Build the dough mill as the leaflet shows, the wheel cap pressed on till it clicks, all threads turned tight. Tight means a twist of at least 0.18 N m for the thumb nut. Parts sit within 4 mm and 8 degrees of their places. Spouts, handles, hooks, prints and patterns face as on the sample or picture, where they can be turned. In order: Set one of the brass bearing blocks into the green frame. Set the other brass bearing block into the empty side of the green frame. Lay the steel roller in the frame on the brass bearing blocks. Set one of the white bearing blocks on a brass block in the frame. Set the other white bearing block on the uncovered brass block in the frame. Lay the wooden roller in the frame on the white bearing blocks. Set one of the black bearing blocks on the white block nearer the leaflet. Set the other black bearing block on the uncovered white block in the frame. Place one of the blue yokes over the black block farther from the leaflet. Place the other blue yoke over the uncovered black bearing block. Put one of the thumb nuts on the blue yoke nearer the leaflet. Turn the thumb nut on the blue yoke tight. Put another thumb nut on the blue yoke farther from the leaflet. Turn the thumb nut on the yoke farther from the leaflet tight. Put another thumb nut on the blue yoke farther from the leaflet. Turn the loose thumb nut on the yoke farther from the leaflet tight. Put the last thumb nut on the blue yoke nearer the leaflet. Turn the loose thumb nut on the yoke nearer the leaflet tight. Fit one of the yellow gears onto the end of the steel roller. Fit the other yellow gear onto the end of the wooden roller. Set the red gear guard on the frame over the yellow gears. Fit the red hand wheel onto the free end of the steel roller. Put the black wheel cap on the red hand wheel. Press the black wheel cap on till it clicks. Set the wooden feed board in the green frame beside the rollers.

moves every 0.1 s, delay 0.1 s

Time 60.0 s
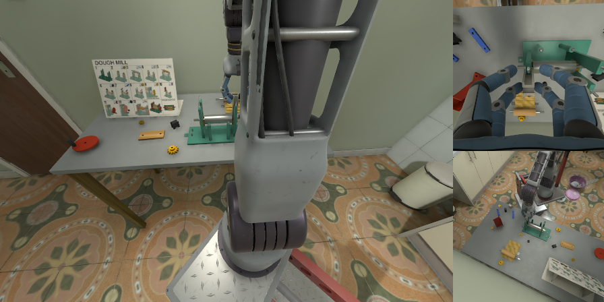C547 R511571387502600500400502491035t518474647i518526646m482516650r482484650e516469302 E449547

R500506500
R500512500
R500517500
R500516500
R500516500
R500516500
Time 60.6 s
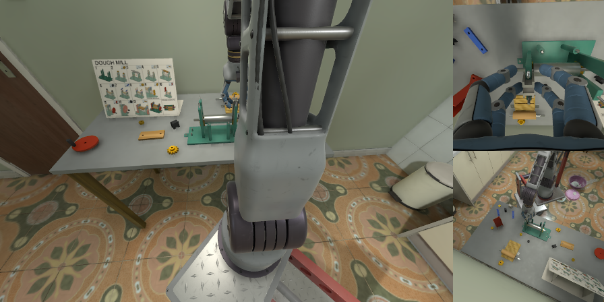C547 R511576387502600500400502491035t518474647i518526646m482516650r482484650e516470305 E449547

R500517500
R500516500
R500515500
R500515500
R500512500
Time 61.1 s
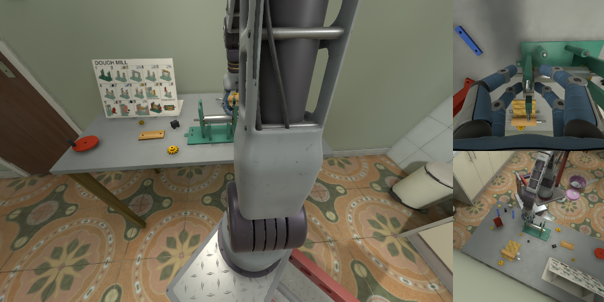C547 R511584387502600500400502491035t518474647i518526646m482516650r482484650e515471309 E449547

R500507500
hold
hold
Rm500508500r500492500
Rm500511500r500488500
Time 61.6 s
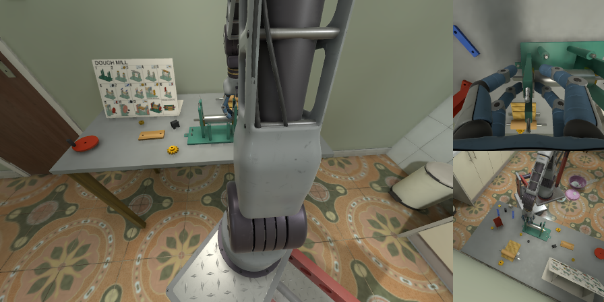C547 R511588387502600500400502491035t518474647i518526646m482516650r482483650e515471310 E449547

hold
Rm500509499r500493499
Rm500503498r500499498
Rm500500498r500501498
Rr500501498
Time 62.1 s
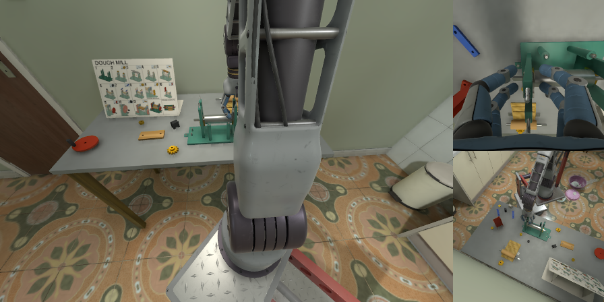C547 R511588387502600500400502491035t518474647i518526646m482526647r482474648e515471310 E449547

Rm500499499
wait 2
R500487500
R500472500500501500500
R500456500500504500500
R501450499500508500500
R510451495500516500500
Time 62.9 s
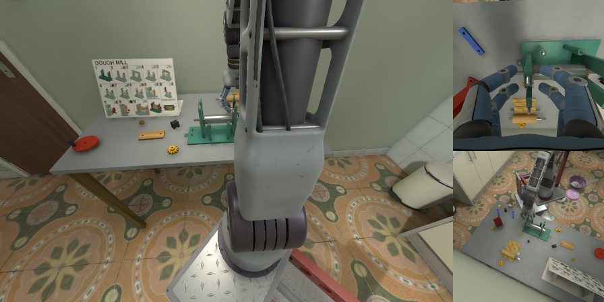C547 R511578387502600500400502493035t518474647i518526646m482526647r482474647e516470305 E449547

R521461491500524501500
R535485485500530501500
R543508481500533500500
R547524480500535500500
R547528480500537500500
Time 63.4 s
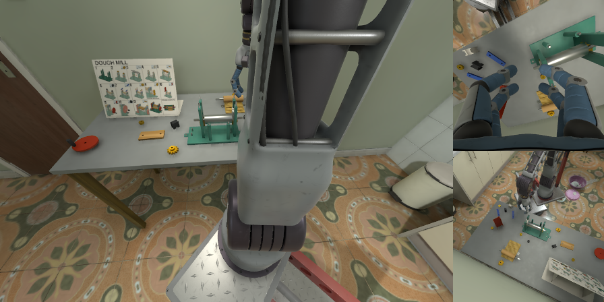C547 R523565382501600500406501535035t518474647i518526646m482526647r482474647e519468295 E449547

R546530480500538500500
R545531480500538500500
R544531481500538500500
R544532481500537499500
R543533481500535499500
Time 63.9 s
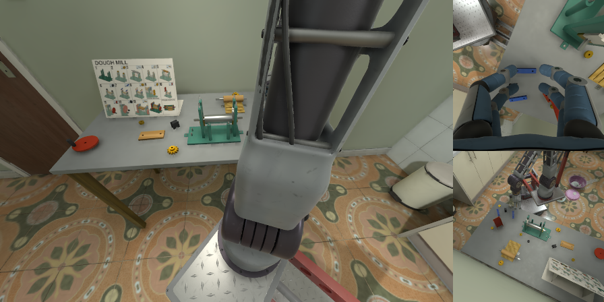C547 R546580372500600500448500585035t518474647i518526646m482526647r482474647e523468295 E449547

R543533482500532500500
R540535483500529500500
R536536484500524499500
R523532490500515499500
R511525495500507499500
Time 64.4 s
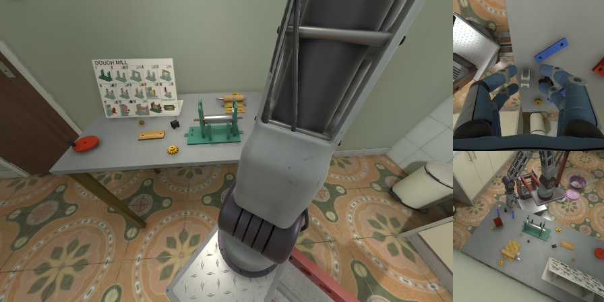C547 R567597363499600500500500600035t518474647i518526646m482526647r482474647e533471304 E449547

R502514499
hold
hold
hold
hold
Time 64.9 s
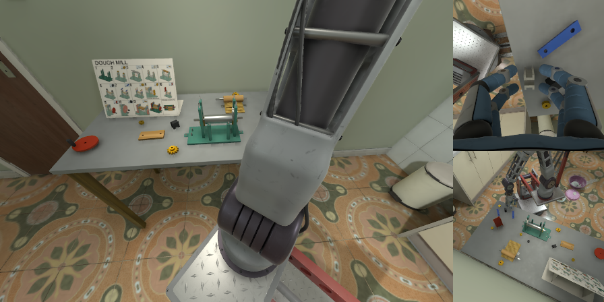C547 R570604362500600500506500600035t518474647i518526646m482526647r482474647e536472308 E449547

R499507501
R498514502
R498516501
R499512500
R500507500
hold
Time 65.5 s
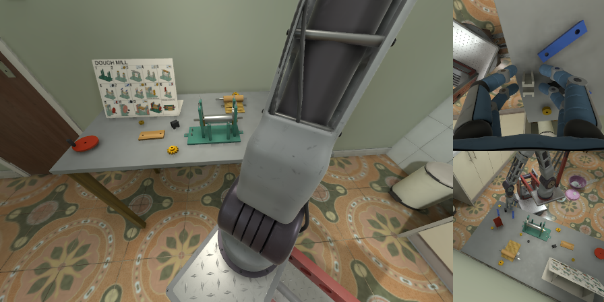C547 R569609362500600500506500600035t518474647i518526646m482526647r482474647e538474311 E449547

hold
hold
Rm500491501r500509501
hold
Rm500490501r500510501
Rm500488499r500512499
